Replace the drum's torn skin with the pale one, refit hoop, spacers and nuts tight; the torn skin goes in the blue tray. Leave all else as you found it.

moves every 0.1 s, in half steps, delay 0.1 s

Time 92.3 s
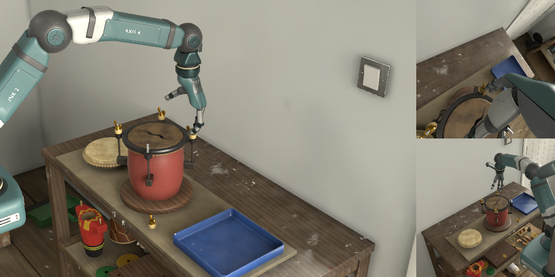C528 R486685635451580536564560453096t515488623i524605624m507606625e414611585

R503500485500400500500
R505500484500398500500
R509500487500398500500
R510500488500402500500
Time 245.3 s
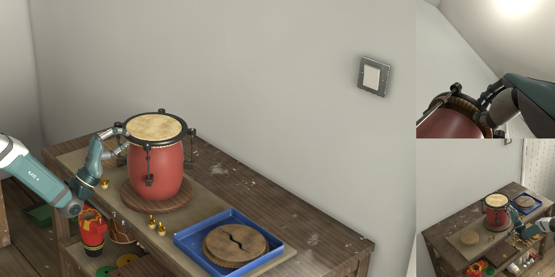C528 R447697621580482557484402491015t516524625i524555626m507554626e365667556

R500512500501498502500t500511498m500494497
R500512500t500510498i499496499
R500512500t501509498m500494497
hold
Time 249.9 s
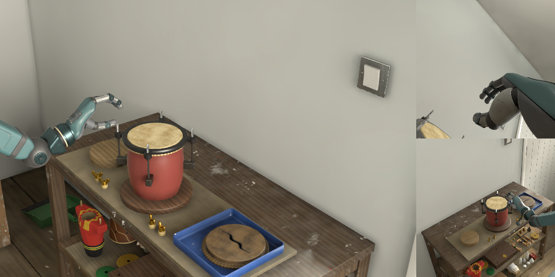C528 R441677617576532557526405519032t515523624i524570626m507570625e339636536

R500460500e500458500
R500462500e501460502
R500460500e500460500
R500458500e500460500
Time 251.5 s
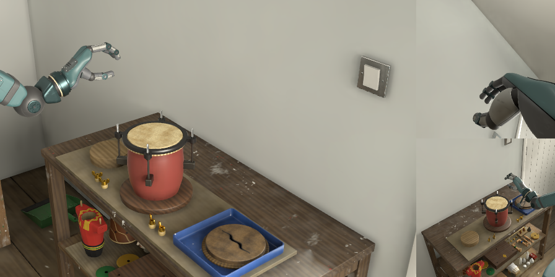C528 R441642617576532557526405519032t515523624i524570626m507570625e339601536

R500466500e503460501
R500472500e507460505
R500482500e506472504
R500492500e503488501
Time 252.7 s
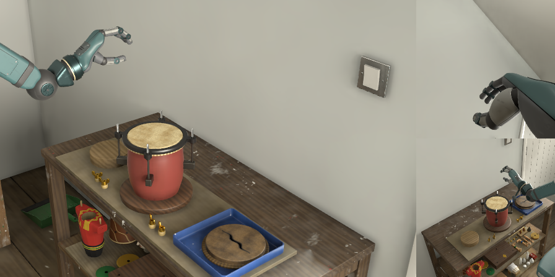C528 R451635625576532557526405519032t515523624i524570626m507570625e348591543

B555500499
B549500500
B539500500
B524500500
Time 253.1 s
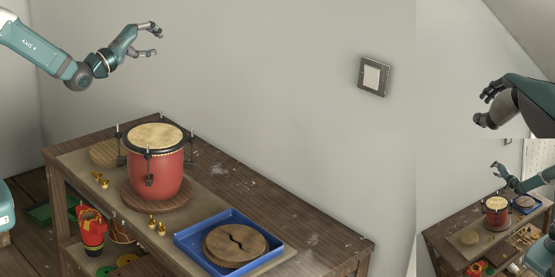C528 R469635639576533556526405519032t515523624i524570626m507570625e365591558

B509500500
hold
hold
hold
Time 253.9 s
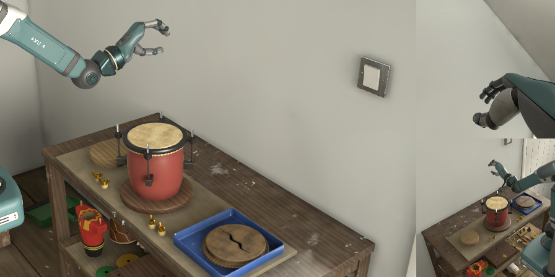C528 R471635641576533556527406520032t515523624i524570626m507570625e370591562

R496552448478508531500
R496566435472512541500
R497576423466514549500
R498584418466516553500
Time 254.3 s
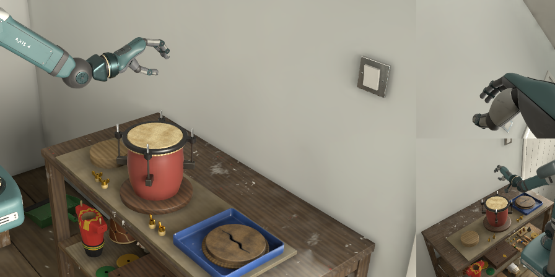C528 R470649629567561543552421532035t515522624i524572626m507572626e362591556

R499586415467518555500
R502588416468518557500
R502590416471518557500
R504592415474520558500
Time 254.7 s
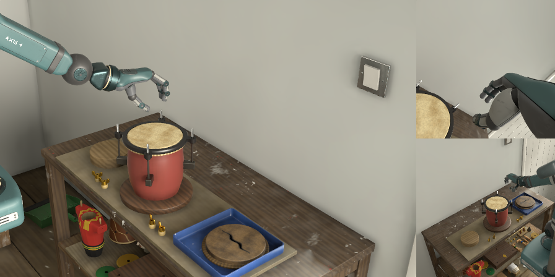C528 R468669611539590519582457538036t515522624i524572626m507572626e356592553

R505598421476518555500
R505606430481516546500
R505618453489510530500
R504624473495506516500
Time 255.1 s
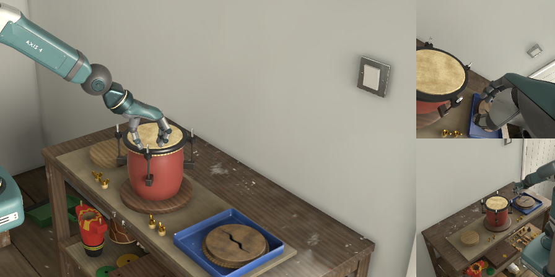C528 R467692596505600502595495531036t515522624i524572626m507572626e367591559

R503628487
R501630493498500501500
R501624497
R501616497
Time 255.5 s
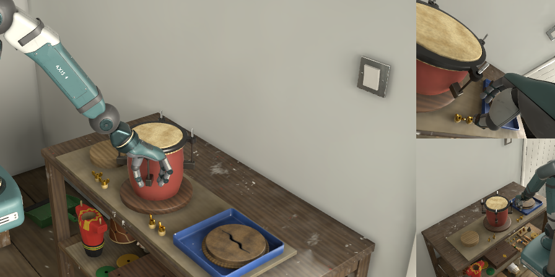C528 R467716593499600500596501529036t515522624i524572626m507572626e389594565

R500594500
R500570500
R500536500
R500512500
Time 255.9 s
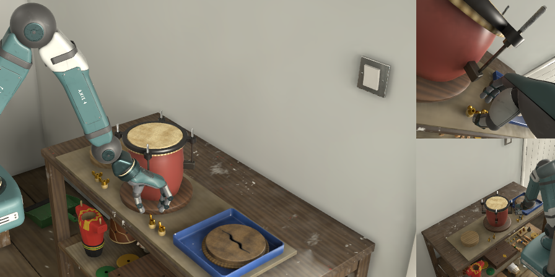C528 R467738593500600500596501529036t515522624i524572626m507572626e408603571

hold
hold
hold
hold
R500514500
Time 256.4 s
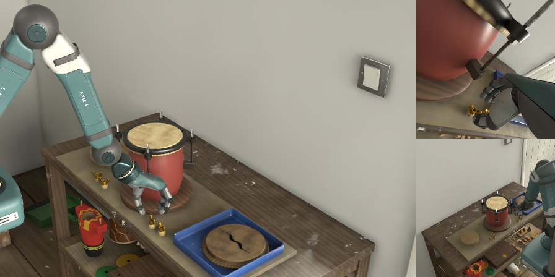C528 R467739593500600500596500529036t515522624i524572626m507572626e409604572

R500528500
R502534499
R502536499
R499536498
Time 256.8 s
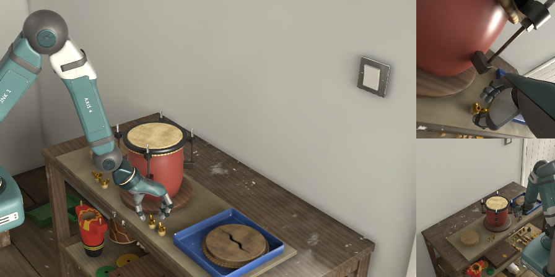C528 R467744593500600500596500529036t515522624i524572626m507572626e414608573

R500532500
R500518500
hold
hold
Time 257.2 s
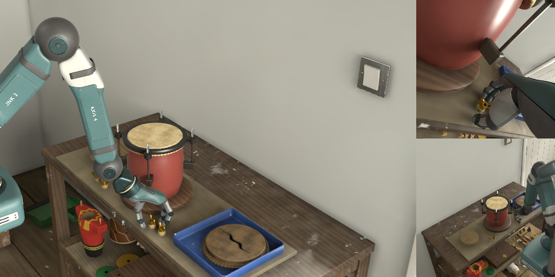C528 R467750593500600500596500529036t515522624i524572626m507572626e419612575

hold
Rt500505500i500493500m500494500
hold
Rt500505500i500493499
R500502500t500504500i499492499m500494499
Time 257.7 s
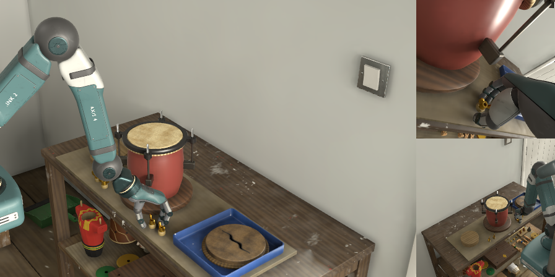C528 R467750593500600500596500529028t515525624i524568626m507568626e419612575

Rt500504500i500493500m500494500
Rt500504500i500495500
Rt500505500i500495500m500495500
Rt500505500i500494500m500495500
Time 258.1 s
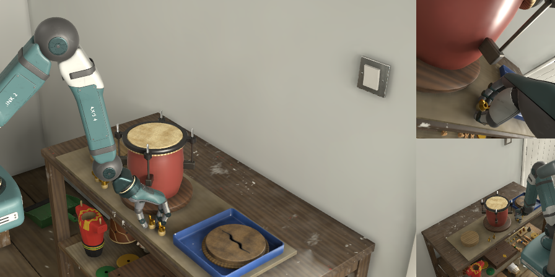C528 R467750593500600500596500529017t515528624i524560626m507562625e419612575

Rt500500499m500494500
Rt500504499i499498499m500499499
Rt501508498i499498498m499498498
Rt501513497i499497498m499497498
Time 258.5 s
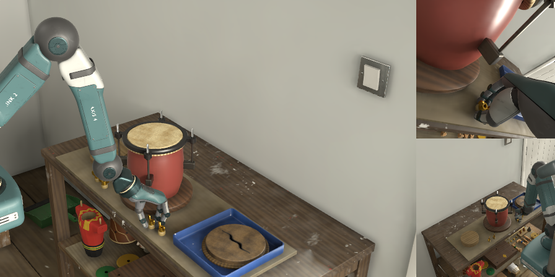C528 R468750593500600500596500529014t515528625i524557626m507559626e419612575

R500498500t501511497
R500486500i499495498m500495498
R500472500t501509498
R500464500i498494498
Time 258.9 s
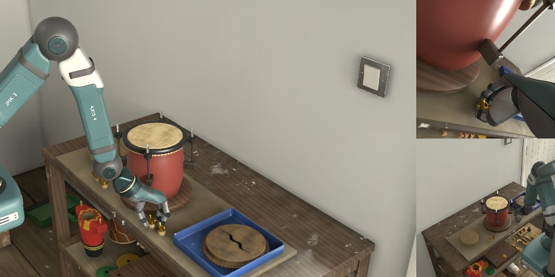C528 R467749593500600500596500529012t515532624i524558626m506559626e418611574

R500466500
R500480500
hold
hold
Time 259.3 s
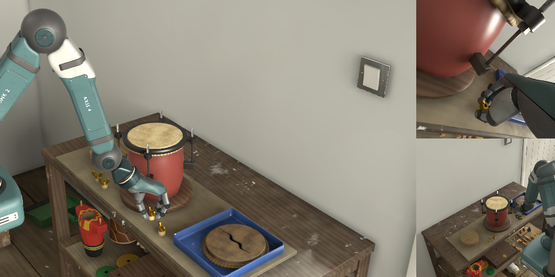C528 R467742593500600500596500529012t515531624i524558625m506559625e413607573

hold
hold
R500472500
R500442500
R499416498
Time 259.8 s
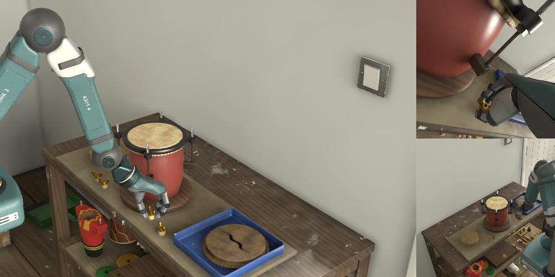C528 R467740593500600500596500529012t515531624i524558625m506559625e411605572

R500402500
R500394500
R500394500
R500394500
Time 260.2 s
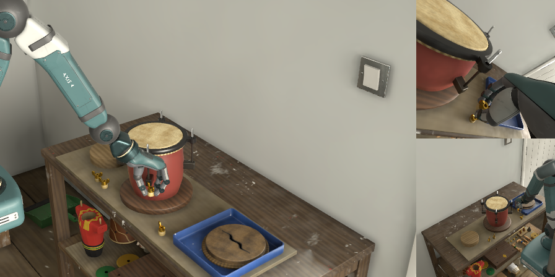C528 R467720593500600500596500529012t515531624i524558625m506559625e392596566

R501394502
R500394504
R497400517500496500500
R491430549500488500500
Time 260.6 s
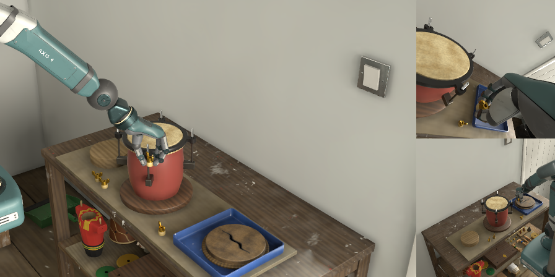C528 R467697593500600500596500529012t515531624i524558625m506559625e373591561

R484466575500480500500
R487504567500482500500
R490526546501490502500
R495524525501496502500
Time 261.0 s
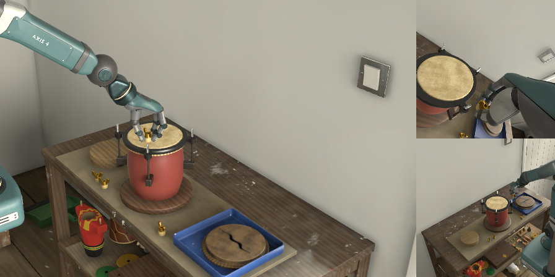C528 R465688605501600500592499540012t515531624i524558625m506559625e370591560

R498510510500498500500
hold
hold
hold
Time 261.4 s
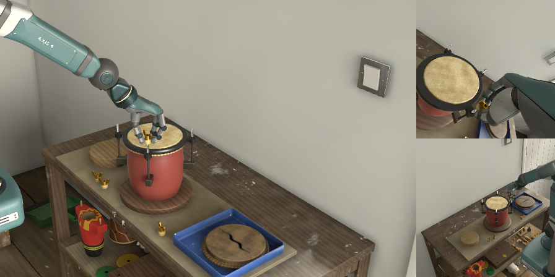C528 R464691608500600500591500542012t515531624i524558625m506559625e372591561

hold
R499500503
hold
R501500502500500500500
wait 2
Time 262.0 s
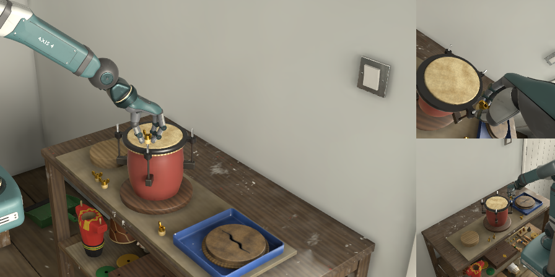C528 R464691608500600500591500542012t515531624i524558625m506559625e372591561

R499504498
R499508498
R499508498
R500506500
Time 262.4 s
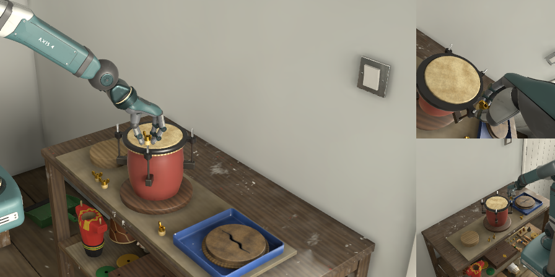C528 R464692608500600500591500542012t515531624i524558625m506559625e373591562

R500506500
R500506500
hold
hold
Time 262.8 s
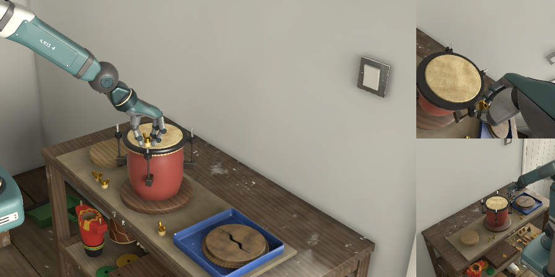C528 R464693608500600500591500542012t515531624i524558625m506559625e374591562

hold
R501506502
R501512502
R500512500
R500510500
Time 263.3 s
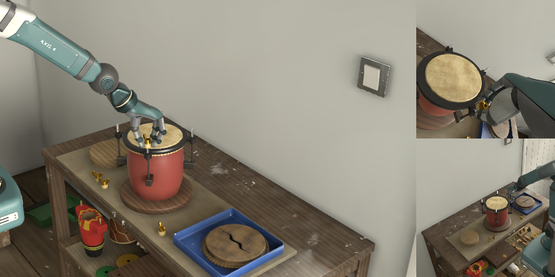C528 R464695608500600500591500542012t514531624i524557625m506559625e374591562

R500512500
R500514500
R500516500
R500516500
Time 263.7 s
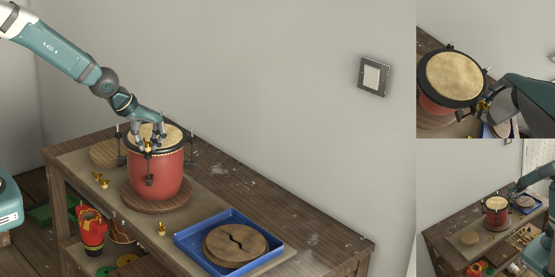C528 R464697608500600500591500542012t514531624i524557625m506559625e376592563

R500510500
hold
hold
Rt501507498i499497499m500497499
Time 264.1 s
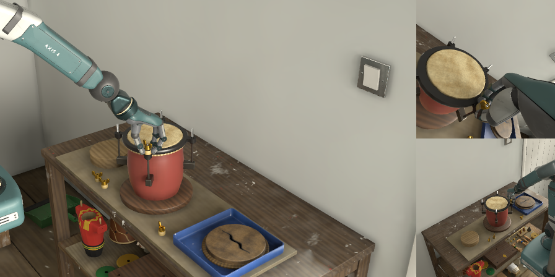C528 R464699608500600500591500542012t514531624i524557625m506559625e377592564

Rt500502500i500499500m500499500
Rt500499500i500501500m500501500
Rt500497500i500503500m500503500
Rt500495500i500505500m500505500
Rt501491500i500513500m500511500
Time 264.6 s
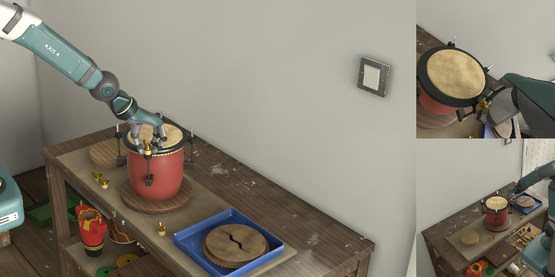C528 R464699608500600500591500542017t514528625i524560625m506561625e377592564

Rt501495500i500510500m500509500
Rt501498500i500509500m500505500
Rm500501500
Ri500501500
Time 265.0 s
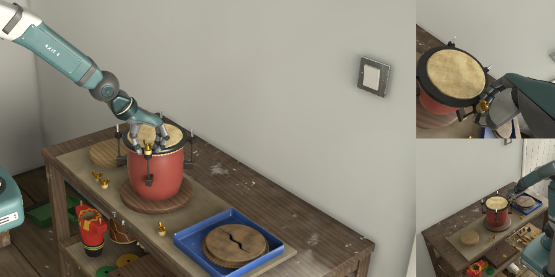C528 R464699608500600500591500542033t515523625i524571625m506570625e377592564

Rt500501500i500499500
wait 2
R500482500t500488500i500511500m500512500
R500460500t500476500i500523500m500524500
R499442498496496500500t500467499i500529500m500534500
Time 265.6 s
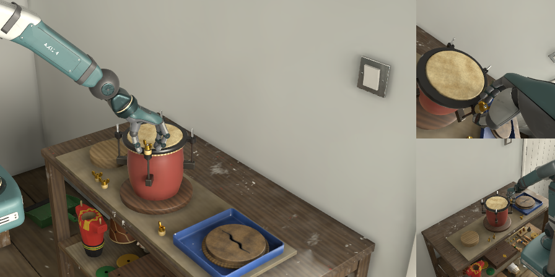C528 R464697608500600500591500542042t515519625i524575626m506575626e376592563

R497438495489488501500t500474498i500522499
R495454487473466500500m500515499
R492476479458444501500i500507498
R494486476454434503500i500505499
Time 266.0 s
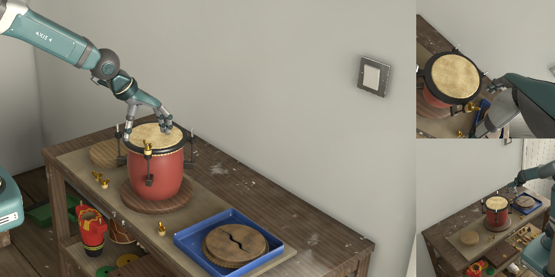C528 R463686605501599486582507557096t515489623i524602625m506606625e370591560

R497488477454432503500t500499500
R499488480457428504500
R503488483461428507500
R506488486463426507500
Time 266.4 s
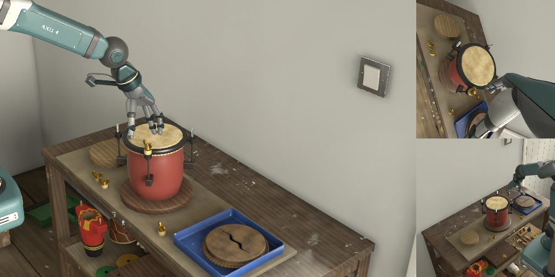C528 R463683600514590458542533584096t515488623i524606624m506606625e373591561

R507488487466424508500
R507490492469424509500
R509492495472424512500
R511492499475422513500
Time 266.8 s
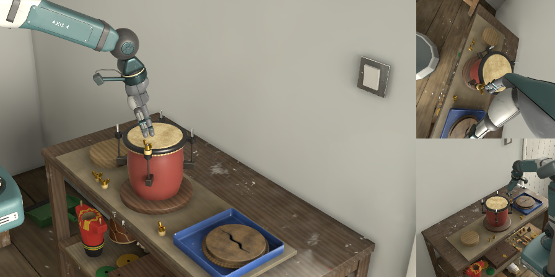C528 R465680598536580451490555583096t515488623i524606624m506606625e377592564

R511494503478422514500
R508496507480422514500
R507498510483424515500
R505502509488434513500
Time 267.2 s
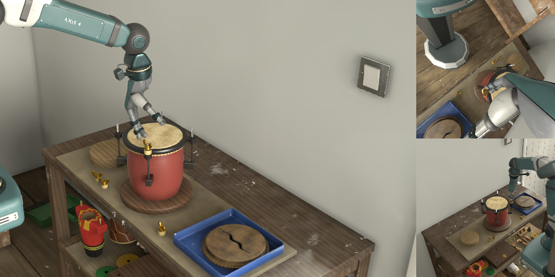C528 R468679599553577465443563553096t515488623i524606624m506606625e383593567

R505502509492450511500
R501500506495472507500
hold
hold
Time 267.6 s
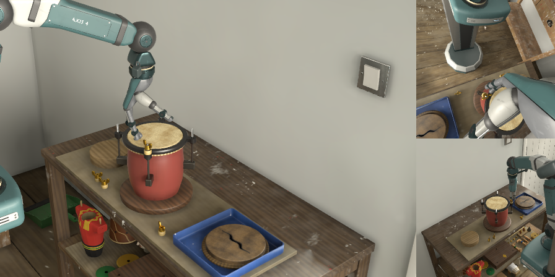C528 R469679601556580478425560529096t515488623i524606624m506606625e387594569

hold
hold
R499510498500514500500
R496522497500524500500
R496528497500518500500
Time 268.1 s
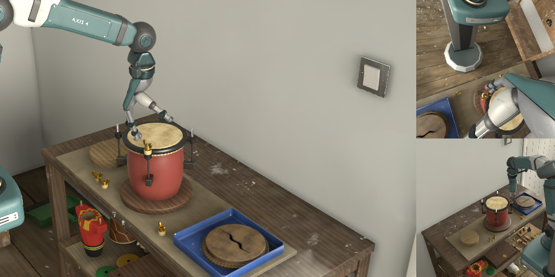C528 R468680601555580476427560532096t515488623i524606624m506606625e387594569

R497528499500514500500
R494518501500548500500
R491508505500588500500
R487502505500608500500
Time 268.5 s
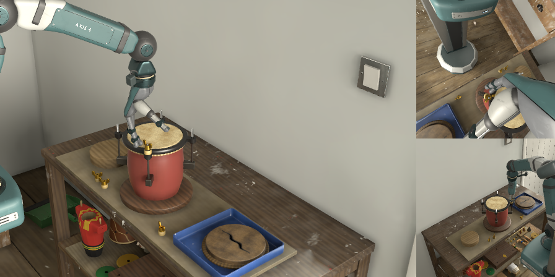C528 R467685601548580464436560547096t515488623i524606624m506606625e389595570

R484500504500612500500
R483500506500614500500
R484500508501614497500
R486500512501614497500m498500500
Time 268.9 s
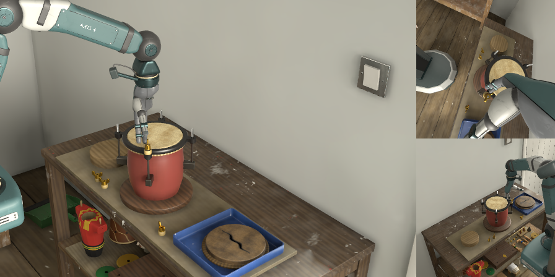C528 R462685601506580440491560579096t515488623i524606624m508606625e391596571

R489500514500614500500
R493502517500614500500
R496502518500614500500
R497500517500614500500m497499501
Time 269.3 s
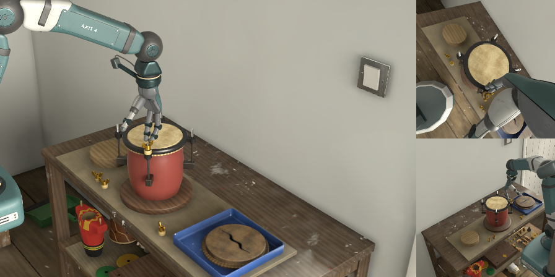C528 R458686605459580456554560559096t515488623i524606624m507607625e391596571

R502500517500614500500
R505500515500614500500
R509500513500614500500
R510502511500614500500m498498500
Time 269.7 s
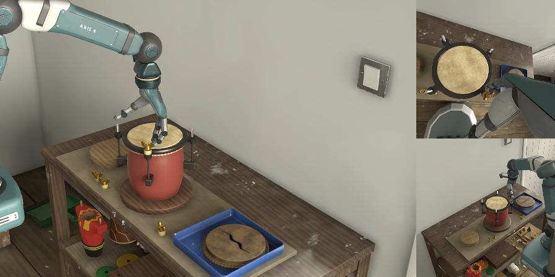C528 R457686611440580501580560498096t515488623i524606624m506607625e391596570

R512502510500614500500
R513500507500614500500m499498500
R513500504500614500500
R515500499501614502500
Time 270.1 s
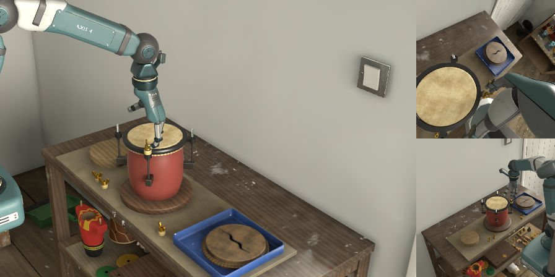C528 R461686614462580546552560439096t515488623i524606624m506607625e389595569

R514500497499614503500m499497501
R513502495501614502500
R512502494500614500500
R511500490500612500500
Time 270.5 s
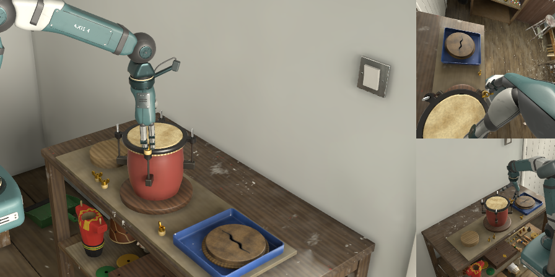C528 R467686614510580560488560421096t515488623i524606624m506606625e388595569

R509500491500606500500
R504500495500568500500
hold
R500500500
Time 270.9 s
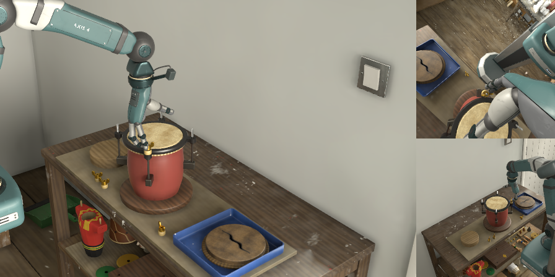C528 R470686611546579540440561448096t515488623i524606624m506606626e388595570

Rm498499500
R499498503500494500500
R492486506500462500500
R483474511500428500500m499499500
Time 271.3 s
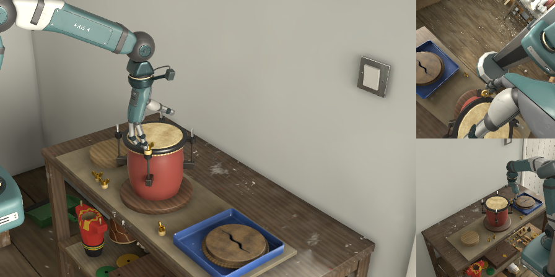C528 R470686611546580540440561448096t515488623i524606624m506606626e388595570

R477476512500404500500
R474486515500392500500m501500500
R471494513498386501500m501501500
R468498507500384500500m501501500
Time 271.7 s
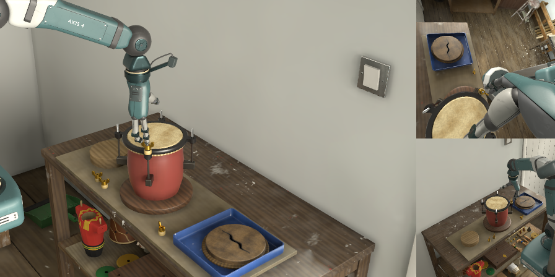C528 R465681615512580559485560422096t515488623i524606624m505605626e385594568

R468500498500386500500
R469500491500386500500
R472500485500386500500
R474500480500386500500
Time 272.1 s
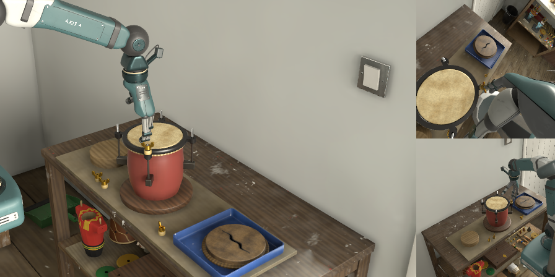C528 R457681615468580551543560432096t515488623i524606624m506606626e383593567

R479500472500386500500
R485500470500384500500
R493500468500384500500
R499500467500386500500
